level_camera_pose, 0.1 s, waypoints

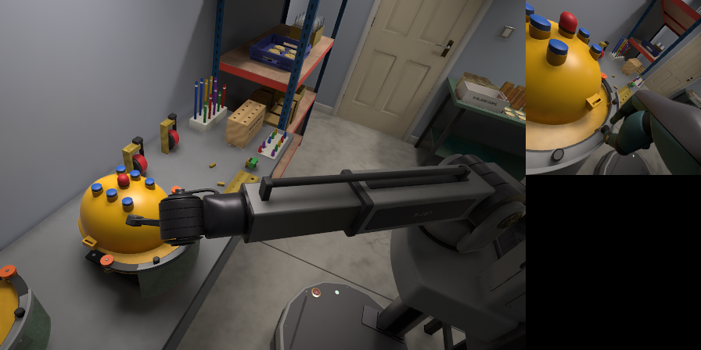R -73 572 416, -4 100 1, 11 -1 99, 0, tips 15 39 122, 16 70 123, 6 36 87, -8 31 78, -18 33 70. Base. Camera 782, 12 65 75, 98 -18 0
R482643354496600501511499599000t500500500i500500500m500500500r500500500l500500500 B500500500

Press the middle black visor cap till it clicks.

R481644356498600499525502597000t499504500i499500500m500500499r500500499 B500500499
